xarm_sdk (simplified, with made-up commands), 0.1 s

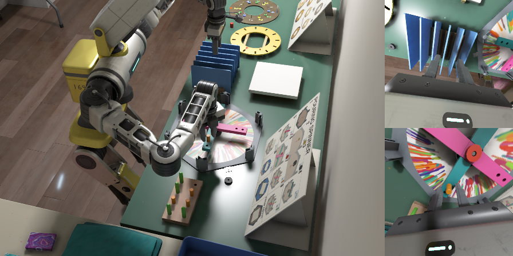R 376 -82 81, 0 0 -100, 75 66 0, 31. L 341 305 184, 0 0 -100, -7 -100 0, 41. Base. Camera 611 -1177 1227, -18 69 -70, 98 21 -5
right.set_servo_cartesian([375.8, -82.1, 80.7, -180.0, -0.2, 131.1])
right.set_gripper_position(240)
left.set_servo_cartesian([340.8, 305.3, 183.9, -179.7, 0.0, -3.9])
left.set_gripper_position(319)
base.move(0.0, 0.0, 0.0)

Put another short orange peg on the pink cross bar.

right.set_servo_cartesian([374.9, -87.8, 104.2, -180.0, -0.2, 131.1])
left.set_servo_cartesian([340.7, 305.4, 183.8, -179.7, 0.0, -3.9])
base.move(0.1, -0.1, 0.0)
